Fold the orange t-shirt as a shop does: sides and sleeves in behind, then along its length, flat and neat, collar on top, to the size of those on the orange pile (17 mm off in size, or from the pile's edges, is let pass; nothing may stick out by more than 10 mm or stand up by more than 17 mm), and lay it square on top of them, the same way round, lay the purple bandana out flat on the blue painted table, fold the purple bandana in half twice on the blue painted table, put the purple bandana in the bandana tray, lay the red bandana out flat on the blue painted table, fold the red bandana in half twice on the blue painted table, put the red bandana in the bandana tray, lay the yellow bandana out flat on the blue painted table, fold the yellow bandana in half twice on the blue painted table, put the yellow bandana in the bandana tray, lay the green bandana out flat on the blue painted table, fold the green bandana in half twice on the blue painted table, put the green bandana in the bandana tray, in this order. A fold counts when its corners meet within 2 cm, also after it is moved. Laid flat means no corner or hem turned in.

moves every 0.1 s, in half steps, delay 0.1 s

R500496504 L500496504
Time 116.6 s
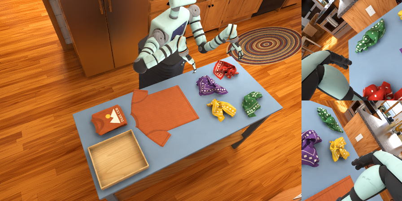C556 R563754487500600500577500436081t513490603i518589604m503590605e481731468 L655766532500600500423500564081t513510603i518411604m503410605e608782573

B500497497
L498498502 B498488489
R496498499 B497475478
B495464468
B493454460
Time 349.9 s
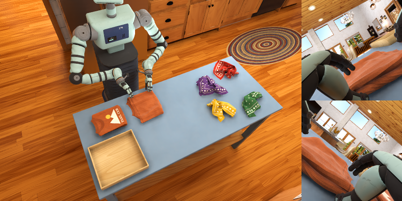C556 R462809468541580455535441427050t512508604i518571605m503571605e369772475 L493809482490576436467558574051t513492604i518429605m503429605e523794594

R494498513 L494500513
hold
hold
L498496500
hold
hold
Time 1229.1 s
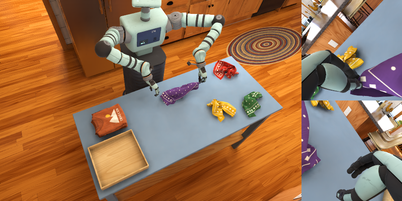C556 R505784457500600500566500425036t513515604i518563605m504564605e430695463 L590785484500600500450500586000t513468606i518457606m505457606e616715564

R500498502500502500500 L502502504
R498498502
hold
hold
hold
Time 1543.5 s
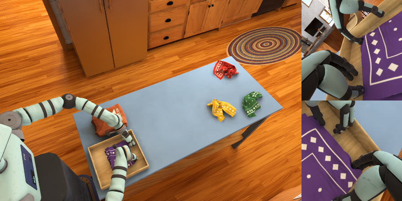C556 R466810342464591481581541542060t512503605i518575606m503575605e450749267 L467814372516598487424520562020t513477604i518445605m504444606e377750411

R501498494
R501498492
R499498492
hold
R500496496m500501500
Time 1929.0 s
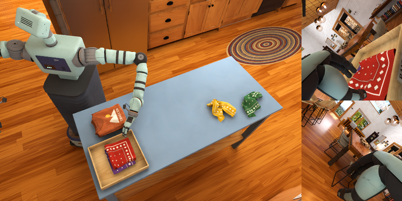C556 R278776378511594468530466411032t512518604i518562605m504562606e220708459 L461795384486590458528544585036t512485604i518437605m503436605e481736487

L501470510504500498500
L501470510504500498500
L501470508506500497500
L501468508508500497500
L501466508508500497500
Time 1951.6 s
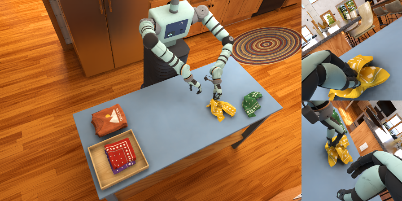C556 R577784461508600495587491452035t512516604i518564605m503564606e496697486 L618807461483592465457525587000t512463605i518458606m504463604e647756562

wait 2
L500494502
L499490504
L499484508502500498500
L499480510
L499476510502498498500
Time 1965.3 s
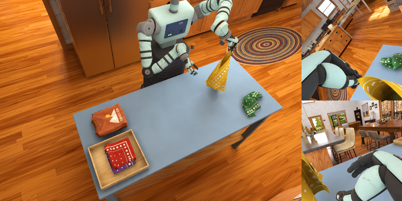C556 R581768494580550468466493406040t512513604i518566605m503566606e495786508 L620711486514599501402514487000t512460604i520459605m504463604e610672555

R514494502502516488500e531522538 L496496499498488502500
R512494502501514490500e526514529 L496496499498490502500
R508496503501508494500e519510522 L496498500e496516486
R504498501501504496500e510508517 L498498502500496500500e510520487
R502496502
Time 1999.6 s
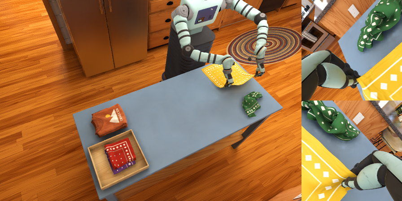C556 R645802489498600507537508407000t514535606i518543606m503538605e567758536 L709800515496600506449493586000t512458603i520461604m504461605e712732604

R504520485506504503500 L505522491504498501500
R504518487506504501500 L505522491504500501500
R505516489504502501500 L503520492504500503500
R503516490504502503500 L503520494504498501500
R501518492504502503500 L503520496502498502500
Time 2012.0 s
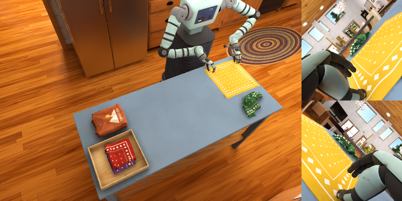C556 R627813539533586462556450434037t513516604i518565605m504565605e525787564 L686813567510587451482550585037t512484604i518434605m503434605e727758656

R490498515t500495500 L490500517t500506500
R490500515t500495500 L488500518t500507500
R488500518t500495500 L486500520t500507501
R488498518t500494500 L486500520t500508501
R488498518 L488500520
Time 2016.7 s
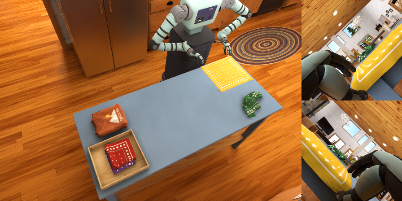C556 R608817564545572447547431445040t513512605i518565605m504565605e505787585 L674817596515572432485570570040t513487604i518434605m503434605e719769678

hold
hold
R500498498 L502498500
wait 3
R498498500500500498500t500495500i500506500m500506500 Lt500506500i500494500m500494500
R498500500t500492500i500509500m500509500 L498498500498500500500t500509500i500491500m500491500
R498502500496500497500t500492500 L498500502494500499500
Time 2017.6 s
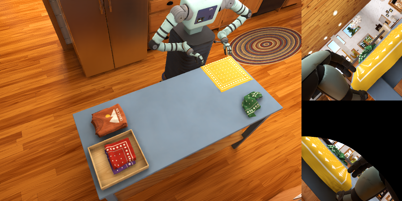C556 R608817563545572447547430445042t513512605i518566605m504566605e505787585 L674817595516572432485570570042t513488604i518434605m503434605e720768678

R498502500493498493500 L500502502490502497500
R498504500491498491500 L500504502488502498500
R498506500489498491500 L500504502488502498500
R498508502489498489500 L500504502486502498500
R498508502489498489500 L500506502486502498500
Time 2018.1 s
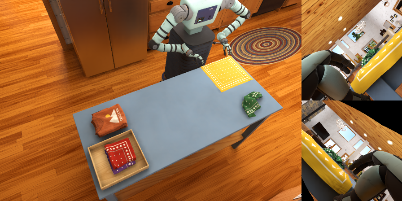C556 R608818563550565443543424451057t513504605i518574605m504574605e505787586 L675818596516565425487576563058t513496604i518426605m503426605e718770679

R498506500491498491500 L500506502486504498500
R498504498491498491500 L500504502488504498500
R500504498493498493500 L500502502490502499500
R500504500495500495500 L500502500494500499500
R500504498496500497500 L500502498496500499500
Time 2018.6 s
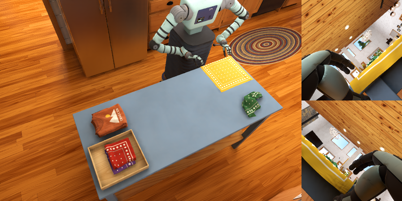C556 R607820563556556438537417459057t513504605i518574605m504574605e506789586 L675820596515555418490583554058t513496604i518426605m503426605e716773679

R503500496 L499500494
R505500493 L501500492
R507500491 L503498490
R507498491 L503498490
R507498491 L501498490
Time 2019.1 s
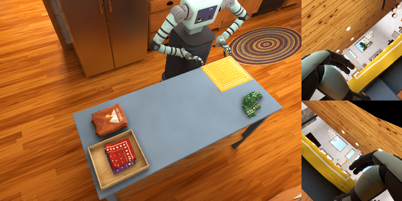C556 R609821561557553437535415461057t513504605i518574605m504574605e508790586 L675821594515553416490585552058t513496604i518426605m503426605e715775678

R507498493 L501498490
R505498493e507500489 L501498492
R505498493 L501498492
R505498493 L501498490
R507498491 L503498490
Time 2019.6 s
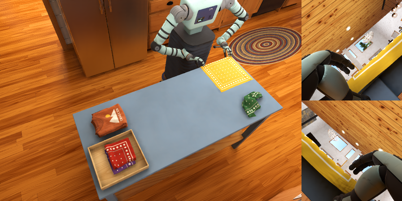C556 R611822559557553437535415461057t513504605i518574605m504574605e510790584 L676821591515553416490585552058t513496604i518426605m503426605e715775676

R507498491 L503496490e504500487
R505498493 L501496490
R505498493 L501498490
R505498493 L501498490
R503496496 L499498494
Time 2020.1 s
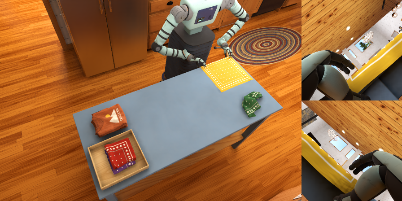C556 R613822556557553437536415461057t513504605i518574605m504574605e511791582 L677821588515553417490585552058t513496604i518426605m503426605e716776674

R502496500
L500496500
hold
hold
R500498498 L500498500
R500496496 L502496498
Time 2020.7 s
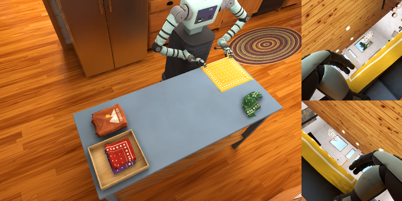C556 R614822556557553437536415461057t513504605i518574605m504574605e512791582 L677821587515553416490585552058t513496604i518426605m503426605e716776673

R502496498 L502494498
R502496498 L502494498
R500492498 L500492500
R498490500 L498490500
R498490502 L498490502
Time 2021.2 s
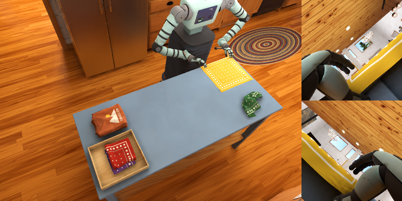C556 R614821555557553437536415461057t513504605i518574605m504574605e512791582 L677820586515553416490585552058t513496604i518426605m503426605e716775673

R498488502 L500490502
R498490502 L498490502
R497492504 L497490504
R497492506 L495492507
R495492509 L495492509
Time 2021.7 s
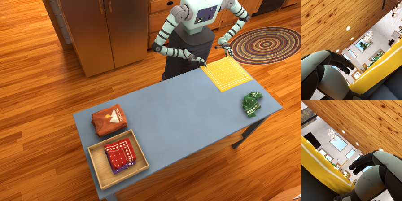C556 R614819555557553437536415461057t513504605i518574605m504574605e511790582 L677818586515553417490585552058t513496604i518426605m503426605e717774674

R495492509 L497492508
R495492509 L497492506
R497492506 L497492506
R497490506 L497492506
L497492504
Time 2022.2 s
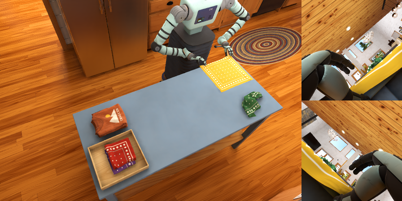C556 R613818557557553437536415461057t513504605i518574605m504574605e510790583 L676817588515553417490585552058t513496604i518426605m503426605e717774675

R498496502
hold
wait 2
R497494504 L498494502
R495490509 L497490504500500498500
R495486509 L497488504
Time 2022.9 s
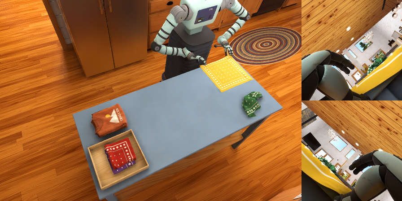C556 R612817558557553437536415461057t513504605i518574605m504574605e509790583 L676816589515553417490585552058t513496604i518426605m503426605e717773675

R495486507 L496486502
R496486502 L498486502
R498484502 L500484502
R498484502 L500486500
R498486500e499494492 L498488500
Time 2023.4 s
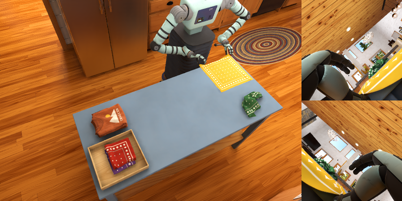C556 R612813559557553437536415461057t513504605i518574605m504574605e508789583 L676813589515553417491585552058t513496604i518426605m503426605e718772676

R498490498 L498492500
R500492496 L500494498
R503494494 L501496494
R505496491 L503496492e505498489
R507496489 L505496491e506498487
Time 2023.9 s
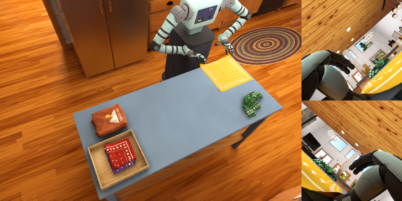C556 R612811558557553437536415461057t513504605i518574605m504574605e508788582 L676811589515553416491585552058t513496604i518426605m503426605e718771676

R509496489 L505496489
R505498493
hold
hold
R498496502
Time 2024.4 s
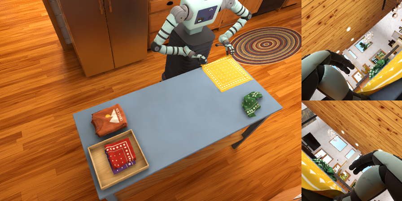C556 R613811556557553437535415461057t513504605i518574605m504574605e509789581 L677811586515553416491585552058t513496604i518426605m503426605e719771674

hold
hold
R497500506t500502500i500497500m500497500 L497500506t500497500i500503500m500503500
R493502511500502500500i500498500m500499500 L495502511500500502500t500495500m500501500
R492502513t500508500i500494500m500497500 L494502513t500497500m500502500
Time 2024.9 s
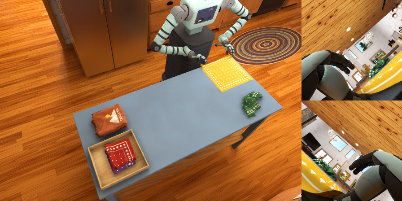C556 R613812557557553437535415461056t513505605i518573605m504573605e509789581 L676812587515553417491585552056t513495604i518427605m503427605e719771674

R492502513t500503500i500496500m500496500 L494502513t500495500i500506500m500505500
R492502513t500504500i500495500m500495500 L496504513t500495500
R491502511t500504500i500495500m500495500 L495504511i500505500m500505500
R493504507i500495500m500495500 L495502509t500496500i500505500m500505500
R497504504t500506500i500495500m500495500 L497502506t500496500i500505500m500505500
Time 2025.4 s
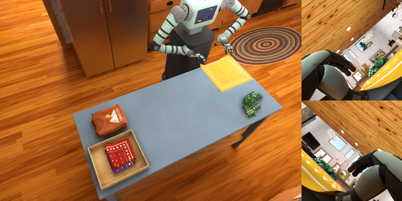C556 R611813560557553437535415460044t513511605i518566605m504568605e508789584 L675813590515553417490585552043t513489605i518433605m503432605e718772676

R499504504t500504500i500495500m500495500 L499504504t500496500i500505500m500505500
R497502504t500506500i500495500m500495500 L499504504t500494500i500505500m500505500
R497502504i500495500m500495500 L499502504t500496500i500505500m500505500
R496502502t500505500i500495500m500495500 L499502504t500496500i500505500m500505500
R498502502t500505500i500497500m500496500 Lt499496500m500504500
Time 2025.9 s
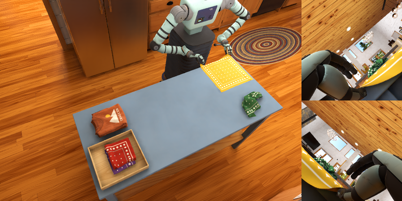C556 R610815561557553437535415460029t513518605i517559605m504560605e507789584 L675815591515553417490585552030t513483605i518441605m503440605e718772677

Rt500505499i500497499m500499499 Lt499496500
Rt500502500i500499500m500498500 Li500502500
R498496500m500499500 Lt501491498i499506499m500503499
Lt500498500i500501500m500501500
Li500498500
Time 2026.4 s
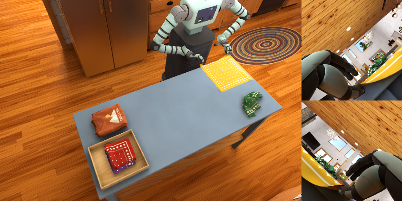C556 R610815561557553437535415460022t513522605i517556605m504557605e507789585 L675815591515553417490585552018t513476604i518446605m503444605e717773677

Lt500503501m500499501
hold
Lt500501500
R500498500500500502500
R501498496507498507500 L502496498508500501500
R505498493514498512500 L503494492518500502500
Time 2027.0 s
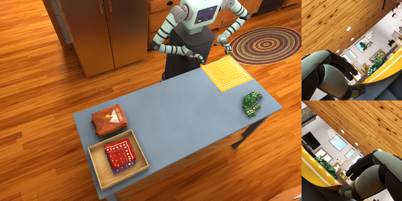C556 R610815561556553437536415460022t513521605i517556605m504557605e507789585 L675815591515553417490585552022t513478605i518443605m503443606e717772677

R507496491516500514500 L503494490523500503500
R507496489518500516500t500503500i500498500m500498500e502492484 L503494490525500505500t500498500i500502500m500503500
R503498494516500514500t500504499m500499500e502492484 L501496494521500503500t500497500i500501500m500502500
R500500498511500511500t500502500m500499500 L500500500516500502500t500493498i500504499m500503499
R498502502507500507500t500502500 Lt500497500i500503500m500503500
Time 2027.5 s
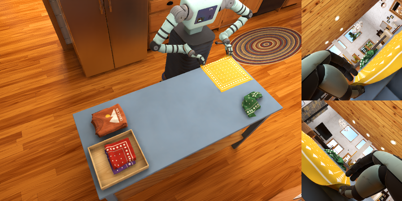C556 R612815559549568446546426450020t513523605i517555605m504556605e507787581 L676815589513568428488574567020t513477605i518444605m503444606e721767675

Rt500505499i500497499m500498500 L499500504t500498500i500501500m500502500
R497500504t500504500i500495500m500496500 L499502506500500500500t500502501
R495502505t500505500m500495500 L499502506t500497500i500504500m500505500
R495504505i500496500m500495500 L499502506t500496500i500504500m500505500
R495502505t500504500i500495500m500495500 L497502504m500506500
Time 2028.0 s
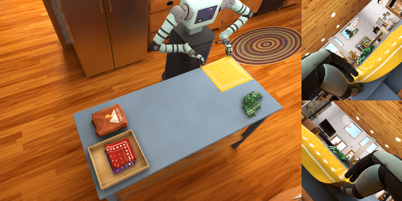C556 R611817559546572449549431447011t513528604i517551605m504552605e507787581 L676816590513572431487570571014t513474604i518446605m503448605e721767676

Rt499504500i500495500m500495500 L498500502t500496500i500504500m500506500
Rt499504500i500495500m500495500 Lt500496500i500504500m500506500
Rt500504500i500495500m500495500 Lt500496500i500504500m500506499
Rt500505500i500495499m500495500 Lt500496500i500505500m500506499
Rt500506500i500494499m500495500 Lt500496500i500505500m500505500
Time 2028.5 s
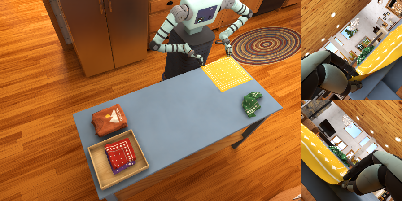C556 R610817560546572449549431447000t513532605i517545606m504545606e507787582 L676817591513572431487570571000t513468604i518453605m503457606e721767676

Rt500507499i500494498m500494499 Lt500495500i500505500
Rt500506498i500497499m500497499 L498498502t500494499i500506499
Rt501512496i499493497m500496497 Lt500492499i500506498
Rt501517494i499490496m500494496 Li499504499m501504498
Rt502519494i499489496 Lt501488496i499506498m501506497
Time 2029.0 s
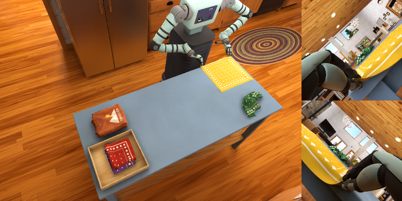C556 R610817560546572448549431447000t512532606i518544606m503543606e507787582 L675817591513572431488570571000t513467606i518457606m503459607e721767676

Lt501484494i498509497m501508496
Lt501482493i498512495
Rm501493497 Lt501482494
hold
Li501510496
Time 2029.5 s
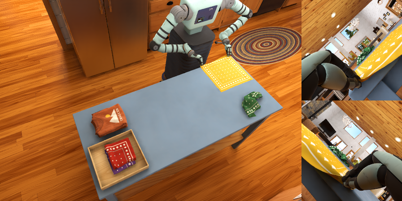C556 R610817560546572448549431447000t512537605i519540605m503542606e507787582 L675817591513572431488570570000t512466606i515458605m503458607e721767676

Rt502515495i498492497
Rm501494497
hold
Rt502516494i498491496m501493497
hold
Ri497491496
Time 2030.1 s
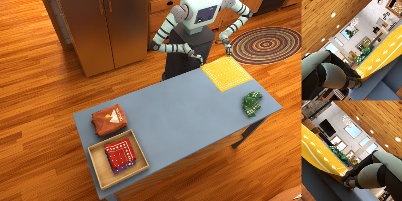C556 R610817560546572448549431447000t512537605i520539605m503542606e507787582 L675817591513572431488570570000t512465606i518458606m502458607e721767676

Rm501493497
hold
hold
Rm502492496
hold
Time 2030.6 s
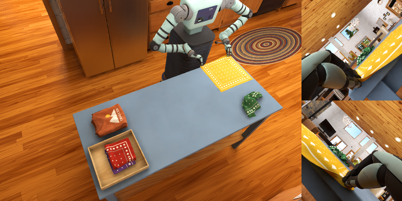C556 R610817560546572448549431447000t511540604i518540605m502542607e507787582 L675817591513572431488570570000t512465606i518458606m502458607e721767676

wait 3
R500494500 L500496500502500502500
R500490498502500502500t504515494i499489495 L502492498t502481493i498512495m502509495
R501486496504502501500t504516494m502491496 L503486496504498501500t502480493e509490491
R501480494504502503500 L503480494506498501500
R501476490505502505500m502491495 L505478491508498501500
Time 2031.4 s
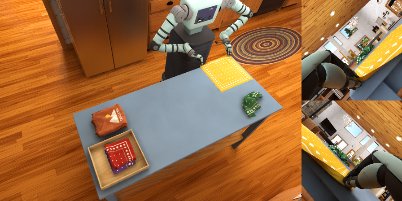C556 R611816559545573449549432445000t510540604i516540605m502543607e507787581 L676816591512573433486568572000t513465606i515458605m505459607e722766675

R501472490507502505500 L505474489508496501500
R503472490507504505500 L503474490508496503500
R505472491507504505500 L503474490508498503500
R505470489507504505500 L504472487510498501500
R506470487507504505500 L506470485510496501500
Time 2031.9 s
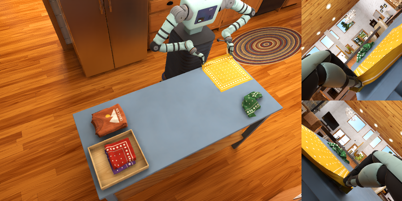C556 R611810556540579453551438440000t510540604i515540605m503543608e508787579 L677810588512579439483562577000t513465606i515458605m506459607e724762673

R510468481507504505500e522504479 L510468481510494503500
R511466478509506507500e527506476 L509466479510494503500
R510468481509506507500 L508468481510496503500e498502500
R508474483507504505500 L495474478510498503500e461562541
R508474485507504505500 L498474480508498503500e401628583
